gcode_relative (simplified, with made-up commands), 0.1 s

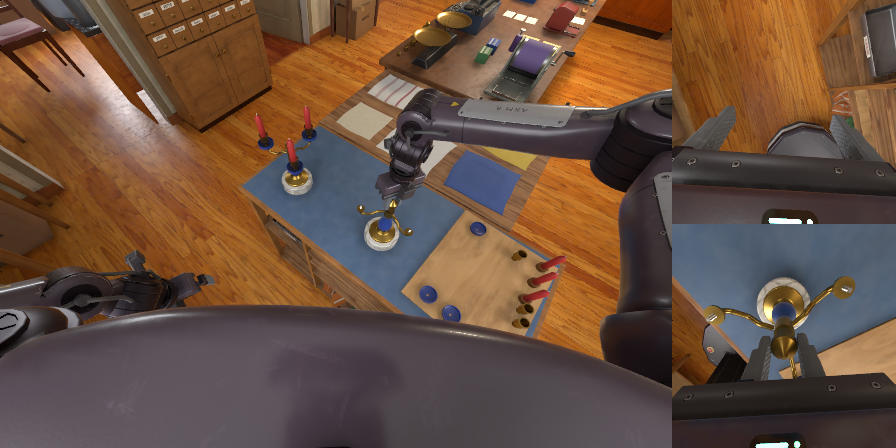R 516 -122 969, 0 -1 -100, 45 -89 1, 29. L 233 394 922, 25 18 -95, 57 -82 -1, 110. Base. Camera 121 7 1541, 48 4 -88, 8 -100 0

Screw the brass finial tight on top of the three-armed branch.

T1 G91 G1 X0.0 Y0.0 Z0.0 A0.0 B-0.1 C-12.0 S19.2
